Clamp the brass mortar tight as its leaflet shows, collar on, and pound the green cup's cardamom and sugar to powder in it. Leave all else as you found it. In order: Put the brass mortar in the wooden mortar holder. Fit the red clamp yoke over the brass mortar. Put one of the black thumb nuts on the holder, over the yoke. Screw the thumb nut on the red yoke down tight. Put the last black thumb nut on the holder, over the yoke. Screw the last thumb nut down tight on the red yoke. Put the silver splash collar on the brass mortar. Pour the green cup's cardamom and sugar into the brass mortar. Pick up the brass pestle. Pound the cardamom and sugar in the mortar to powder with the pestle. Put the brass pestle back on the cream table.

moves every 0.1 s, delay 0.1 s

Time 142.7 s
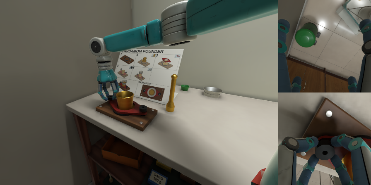C523 R465552362507600495571492430032t500478623i522500623m500523623r478500624e527486338 L395487229500600500576500565126t500573623i573500623m500427623r427500623e377461163 E460523

R501499499504545498500t500499500i499500499m500497500r502500499e500497501
R501499499504554497500t500506497i489500495m500490496r511500495
R501499499504556497500t500512494i480500490m500482491r519500490
R501499500504556497500t500518491i474500485m500476486r526500485
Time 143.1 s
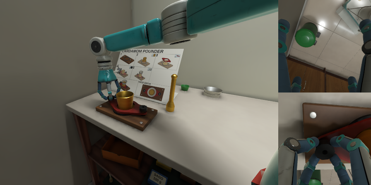C523 R465552362507600495521494402028t500479623i521500624m500520624r480500624e527485339 L395487229500600500576500565126t500573623i573500623m500427623r427500623e377461164 E460523

R501498500505556497500m500477487r525500486
R501498499505556497500e498497501
R501498499504556497500m500478488
R501498499504556497500i476500486
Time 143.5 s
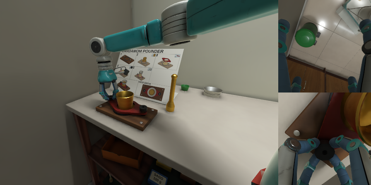C523 R465552362507600496441501420025t500480623i519500623m500519622r481500623e527485338 L395487229500600500576500565126t500573623i573500623m500427623r427500623e377460163 E460523

R501498499505556497500
R501498499505556497500
R501498499504556497500e497498500
R501498499504556497500
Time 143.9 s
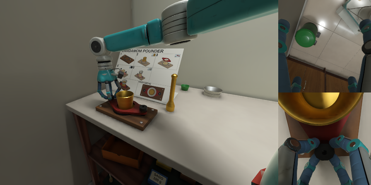C523 R465552362507600496401507492025t500480623i519500623m500519622r481500623e528485339 L395487229500600500576500565126t500573623i573500623m500427623r427500623e377460163 E460523

R501498499504556497500
R501498499504556497500
R501498499504556496500e497499499
R501498499504556496500i477499487m500480489r525499486
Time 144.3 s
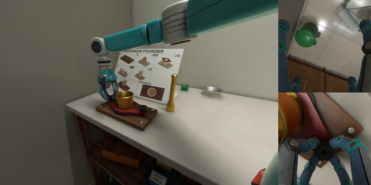C523 R465552362507600495428508569025t500480623i519500623m500519622r481500623e528485338 L395487229500600500576500565126t500573623i573500623m500427623r427500623e377460163 E460523

R501498499504556497500
R501498499504556497500e498498500
R501498499504556497500t500517491i477499488m500480490r525499485
R501498499504556497500
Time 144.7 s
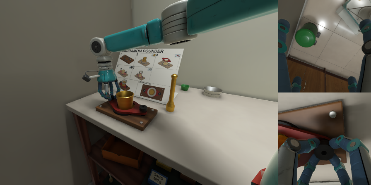C523 R465552362507600495495505600025t500480623i519500622m500519622r480500623e527485338 L395487229500600500576500565126t500573623i573500623m500427623r427500623e377460163 E460523

R501498499504556497500i478499488r525499485
R501498499504556496500i478499488r525499485
R500498499504556496500i478499488m500479489r525499485e498497498
R501498499504556497500i478499488r525499485
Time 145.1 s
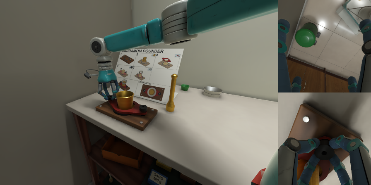C523 R465552362507600495578497562025t500481623i519500622m500519622r480500623e527485339 L395487229500600500576500565126t500573623i573500623m500427623r427500623e377460163 E460523

R501498499504552497500i478499489r526499485
R501498499502533498500i478499489r525499485
Ri478499488r525499485
Ri477499488m499478488r525499485
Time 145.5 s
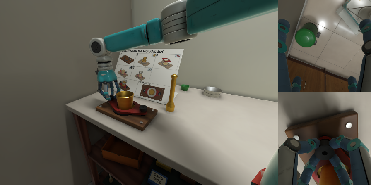C523 R465552362507600496600493500025t500481622i519500622m500520622r481500623e527485338 L395487229500600500576500565126t500573623i573500623m500427623r427500623e377460163 E460523

Ri477498488m499478488r525499485
Rt500512494i482499492m499483492r520499490
R500497499500499500500t500504498i494500498m500494498r507500497
R500496499500495500500t500499500i501500500m500501500r499500500
R500494499498475501500t500498500i502500500m500502500r498500500
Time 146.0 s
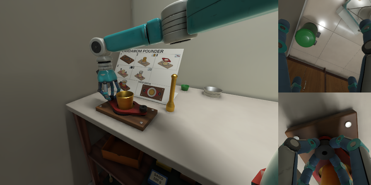C523 R465552362507600496600493497027t500480623i520500623m500520623r480500624e527485339 L395487229500600500576500565126t500573623i573500623m500427623r427500623e377460163 E460523

R500492499496454502500t500497500i503500500m500503500r497500500
R501493500496445502500t500496499i503500499m500504499r496500499e500495500
R501495500496444502500t500496500i504500500m500504500r495500499e499495500
R500497499495444503500e500499500
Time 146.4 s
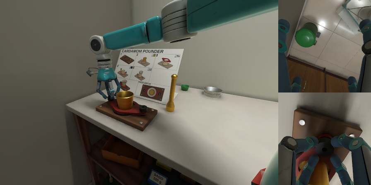C523 R465550362508600496580496560034t500476622i523500622m500524623r476500624e527484339 L395487229500600500576500565126t500573623i573500623m500427623r427500623e377461163 E460523

R501499499495443503500t500498501
R501499500496444503500r499500500
R501499499496444503500i501500500m500501500
R500498499496444502500
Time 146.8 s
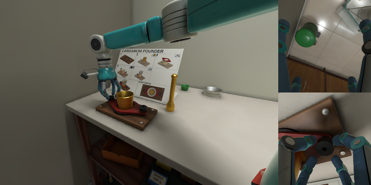C523 R465550362507600496507504600039t500474623i526500623m500526623r473500623e528484339 L395487229500600500576500565126t500573623i573500623m500427623r427500623e377460164 E460523

R500498500496443502500e498498499
R501499499495443503500
R501498499495444503500
R501498499496444503500
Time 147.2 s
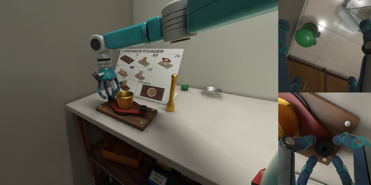C523 R465550362507600495437508577040t500474623i526500623m500527623r473500623e528484339 L395487229500600500576500565126t500573623i573500623m500427623r427500623e377460164 E460523

R500499500496444503500e499499500
R500499500496443502500
R500498499496443503500
R501498499495444503500
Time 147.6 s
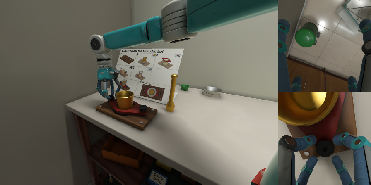C523 R464549362508600496401507492040t500474623i526500623m500527623r473500623e527484339 L395487229500600500576500565126t500573623i573500623m500427623r427500623e377460164 E460523

R501499500496444503500e499499500
R500499499496443503500
R500498499496443503500
R501499499496444502500
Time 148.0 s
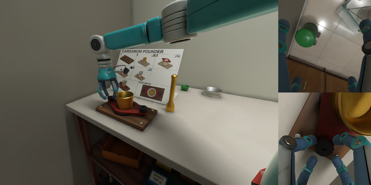C523 R465550362507600495441500419040t500474623i526500623m500527623r473500623e528484339 L395487229500600500576500565126t500573623i573500623m500427623r427500623e377461163 E460523

R501499500496444502500
R501500499495444503500e500499500
R501501499495443503500
R500502500496443503500
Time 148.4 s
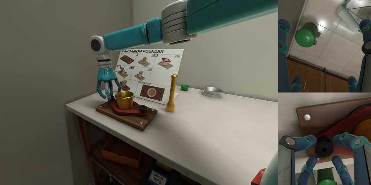C523 R465550362508600495511494401040t500474623i526500623m500527623r473500623e527485338 L395487229500600500576500565126t500573623i573500623m500427623r427500623e377461163 E460523

R501505499496447503500
R501503499498468502500
R500500500499489501500
R500498500500498500500
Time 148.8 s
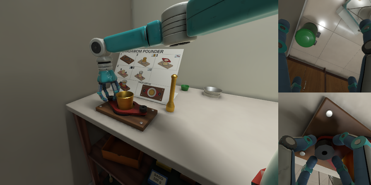C523 R465552362507600495574491433040t500474623i526500623m500527623r473500623e527486338 L395487229500600500576500565126t500573623i573500623m500427623r427500623e377461163 E460523

hold
Rt500504500i496500500m500496500r504500500
R501498499500502500500t500505500m500495500r505500500
R501498499500503500500t500505500i496500500r505500500
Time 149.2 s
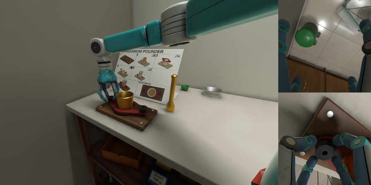C523 R465552362508600495574491434039t500474623i526500623m500526623r474500623e527486338 L395487229500600500576500565126t500573623i573500623m500427623r427500623e377461163 E460523

R500498499501505500500t500505500i495500500m500495500r505500500
R500499499501509500500t500501500m500495500r505500500
R501499500502527499500i495500500m500495500r505500500e501497500
R501499500503545498500t500502499i499500499m500498499r501500499
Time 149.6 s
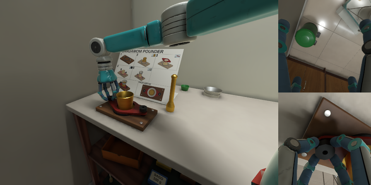C523 R465552362507600495564492424029t500479624i521500623m500521624r479500623e527486338 L395487229500600500576500565126t500573623i573500623m500427623r427500623e377461163 E460523

R501499499504554497500t500514494i483500492m500482491r518500491
R501499499505556497500t500523488i471500482m500470481r529500481
R501498499505556497500t500524486i467500478m500467478r533500478
R501498499504556497500e499498500
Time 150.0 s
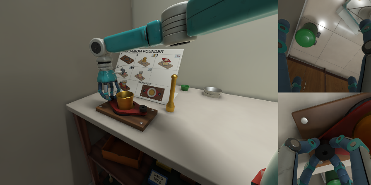C523 R465552362507600496500496400025t500481623i520500623m500519623r481500622e527486338 L395487229500600500576500565126t500573623i573500623m500427623r427500623e377461163 E460523

R500498500504556497500i469500479m500469479
R501498500504556497500t500523486r531500479
R501498499505555497500
R501498499505556497500m500469480e498497501
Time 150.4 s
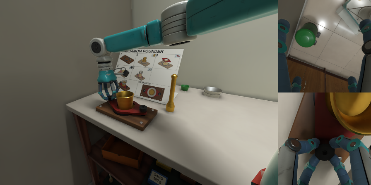C523 R465552362507600495425502434025t500481623i519500622m500519622r481500622e527486338 L395487229500600500576500565126t500573623i573500623m500427623r427500623e377461163 E460523

R501498499504556497500
R501498499504556497500m500470481
R501498499505556497500
R501498499505556496500
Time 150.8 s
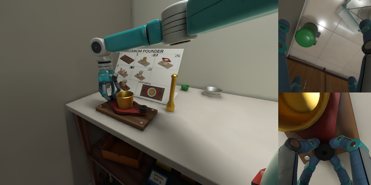C523 R465552362507600495401507512025t500481623i519500622m500519622r481500622e527485338 L395487229500600500576500565126t500573623i573500623m500427623r427500623e377460163 E460523

R501497499504556496500e497498499
R501497499504556497500
R501498499504556497500
R501497499504557496500
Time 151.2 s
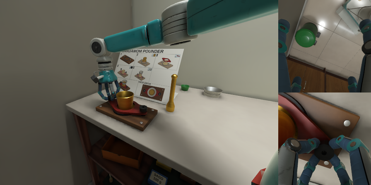C523 R465552362507600495444507583025t500481623i519500622m500519622r481500623e528485338 L395487229500600500576500565126t500573623i573500623m500427623r427500623e377460163 E460523

R501497499504556496500e497498499
R501497499504556496500t500525484i468500479m500468479r534500476
R501497499504556497500t500526483i468500478r535500475
R501497499504556497500m500467478r535500474e498498500
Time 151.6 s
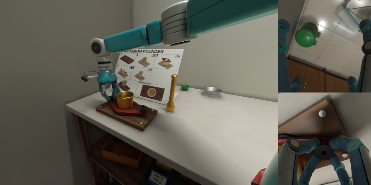C523 R465553362507600496536502593024t500481623i518500621m500519622r481500623e527486338 L395487229500600500576500565126t500573623i573500623m500427623r427500623e377461163 E460523

R501497499504556497500t500528481i466500475m500465475r537500471
R501497499504557497500t500529479i464500472m500463471r539500468
R501497499504557497500t500531477i461500469m500460467r541500464
R501497499503552497500e496498500
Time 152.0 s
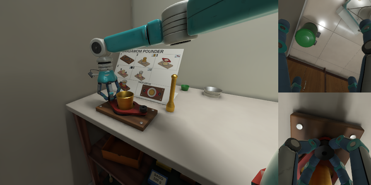C523 R465553362507600496594495535024t500482622i518500621m500519622r481500623e528485339 L395487229500600500576500565126t500573623i573500623m500427623r427500623e377461163 E460523

R501497499502533498500
hold
R501497499500503499500
hold
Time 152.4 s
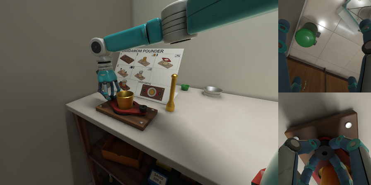C523 R465552362507600496600493497024t500482622i518500621m500519622r481500623e528484338 L395487229500600500576500565126t500573623i573500623m500427623r427500623e377460163 E460523

hold
hold
R501497499499500500500t500519490i475500486m500474485r527500484
R501496499499496500500t500502499i497500499m500497499r503500499
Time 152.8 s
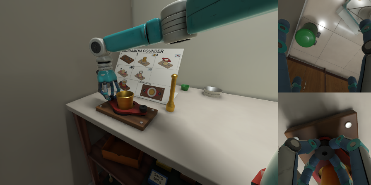C523 R465552362507600496600492496024t500482622i518500621m500519622r481500623e527484338 L395487229500600500576500565126t500573623i573500623m500427623r427500623e377460163 E460523

R501493499498480501500t500499500i501500500m500501500r499500500
R501491499497464502500t500498500i502500500m500502500r498500500
R500491499497456502500t500498499i503500499m500503499r497500499
R501494499497454502500t500496499i504500500m500504499r495500499
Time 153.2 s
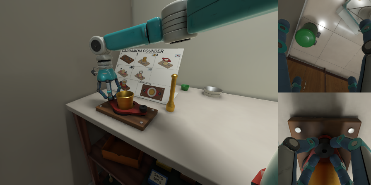C523 R465550362507600496594495534030t500478623i521500622m500521623r478500624e528484339 L395487229500600500576500565126t500573623i573500623m500427623r427500623e377460163 E460523

R501499499496454502500t500496500i505500501m500505500e498499500
R501502500496455502500
R500503499496455503500t500498501
R500505499497457502500
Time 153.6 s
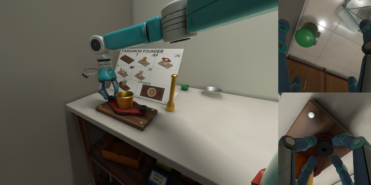C523 R465550362507600495551500586038t500475623i525500623m500526623r474500623e527484339 L395487229500600500576500565126t500573623i573500623m500427623r427500623e377460163 E460523

R500503499498473501500i501500500
hold
R501499500500499500500
hold
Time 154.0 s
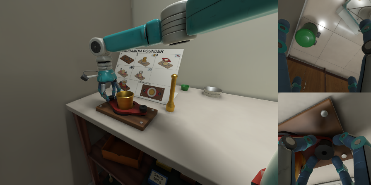C523 R465552362508600495521503598039t500474623i526500623m500526623r473500623e527485338 L395487229500600500576500565126t500573623i573500623m500427623r427500623e377460163 E460523

Rt500504500i496500500m500496500r503500500
R501498499500502500500t500505500r504500500
R501498499500503500500t500505500i495500500m500496500r504500500
R501499499501504500500t500505500i495500500m500496500r504500500
R501499499501508500500t500505500i495500500m500496500r504500500
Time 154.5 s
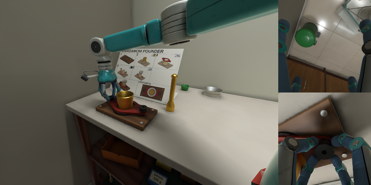C523 R465552362508600495522503597033t500477623i524500623m500524623r476500623e527485338 L395487229500600500576500565126t500573623i573500623m500427623r427500623e377460163 E460523

R501498500501520499500t500500499i495500500m500495500r504500500
R501499500502532498500t500499499i501500500m500501500r504500500e499497499
R501499500503537498500t500508496i489500495m500491496r509500496
R501499500504539498500t500521489i472500483m500473484r527500484
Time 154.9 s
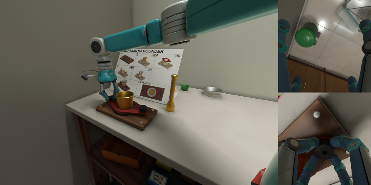C523 R465552362508600495550501587029t500479623i521500624m500521624r479500624e527485338 L395487229500600500576500565126t500573623i573500623m500427623r427500623e377461163 E460523

R500498500504539498500t500526485i465500476m500467478r532500478
R500498500503537499500t500528483i464500473m500465474r533500476
R500498500502524499500t500530480i461500469m500462470r536500471
Rt500532477i459500465m500460465r539500467
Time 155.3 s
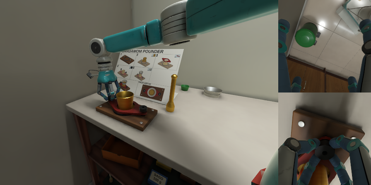C523 R465553362507600495588496547025t500481622i519500622m500519622r481500622e527486338 L395487229500600500576500565126t500573623i573500623m500427623r427500623e377461163 E460523

Rm500460466
R501497500500502500500t500531478
Ri460500466
Rt500530479i461500468m500461468r537500470
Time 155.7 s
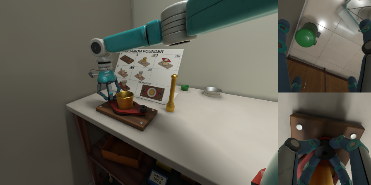C523 R465553362507600495591495541024t500482622i519500622m500519622r482500622e527486338 L395487229500600500576500565126t500573623i573500623m500427623r427500623e377461163 E460523

Rt500516492i478500488m500478488r521500489
R501496500500500500500t500499500i499500500m500499500r501500500
R501495500499486500500t500498500i501500500m500501500r499500500
R501493500498466501500t500498500i502500500m500502500r498500500
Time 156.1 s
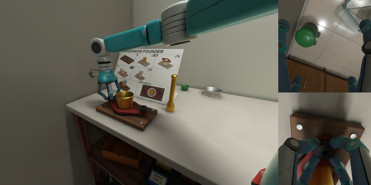C523 R465552362507600495591496542026t500480623i520500623m500520623r481500623e527486338 L395487229500600500576500565126t500573623i573500623m500427623r427500623e377461163 E460523

R501492499497454502500t500498499i503500499m500503499r497500499e501494501
R501493499496450503500t500497500i505500500m500504500r496500500e499494502
R500496499496449503500t500496500i505500500m500504500r496500500
R500498499496449502500
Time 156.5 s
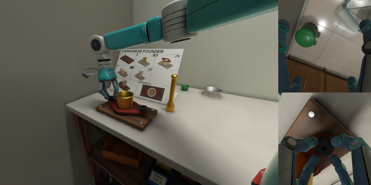C523 R465550362507600495549500587033t500477622i523500623m500523622r477500622e528484339 L395487229500600500576500565126t500573623i573500623m500427623r427500623e377460164 E460523

R501499499496449502500i502500500m500502500r498500500
R500499498496449503500
R500500499496449503500e499499500
R501501500496449502500
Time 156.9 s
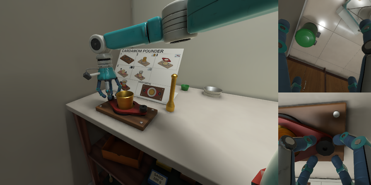C523 R465549362507600495474506596039t500474623i527500623m500526623r474500623e528484339 L395487229500600500576500565126t500573623i573500623m500427623r427500623e377460164 E460523

R500502499496449502500
R500504499496449503500r499500500
R501503499497462502500
R501501499499483501500
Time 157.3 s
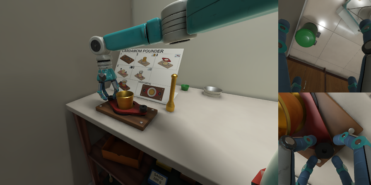C523 R465551362507600495414509551039t500474623i527500623m500526623r474500623e527485338 L395487229500600500576500565126t500573623i573500623m500427623r427500623e377460164 E460523

R501499499500496500500
R501499500
hold
Ri499500500
R500498499500501500500t500504500i495500500m500496500r504500500
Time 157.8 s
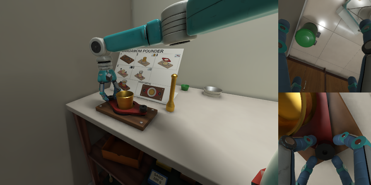C523 R465552362508600496407509537039t500474623i527500623m500526623r473500623e527486338 L395487229500600500576500565126t500573623i573500623m500427623r427500623e377460164 E460523

R500498499500503500500
R500498499500504500500t500504500i495500500
R501499499501505500500t500504500i495500500m500496500r504500500
R501499500502517499500t500504500i495500500m500496500r504500500
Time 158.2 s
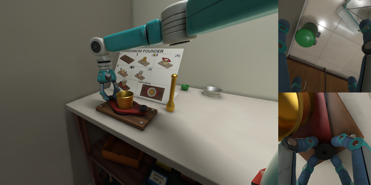C523 R465552362508600495409509540032t500477623i523500623m500523623r476500623e527486338 L395487229500600500576500565126t500573623i573500623m500427623r427500623e377460164 E460523

R501498500503534498500t500504500i495500500r504500500e498497500
R501498500503545498500t500499500i500500499m500501500r504500500
R501499500504548498500t500507497i489500495m500490496r509500496
R501499500504549498500t500520489i472500483m500472484r526500485
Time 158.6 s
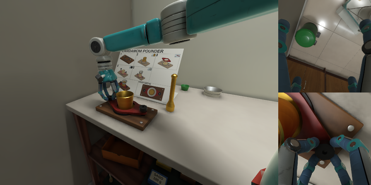C523 R465552362508600495435509576030t500479624i521500624m500522623r479500623e527485338 L395487229500600500576500565126t500573623i573500623m500427623r427500623e377460164 E460523

R500498500504549498500t500529480i459500467m500461470r538500470
R501498500504549498500t500530478i458500464m500459466r540500466e498497501
R500498500504550498500r538500467
R500498500504551497500r538500468
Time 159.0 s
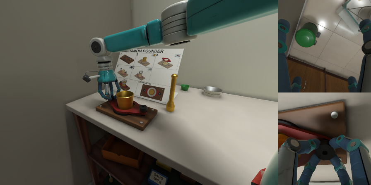C523 R465552362508600495493505600025t500481622i519500622m500520622r482500622e527485338 L395487229500600500576500565126t500573623i573500623m500427623r427500623e377460164 E460523

R501497500504551497500i459500465
R501497500503539498500
R501497500502520499500
hold
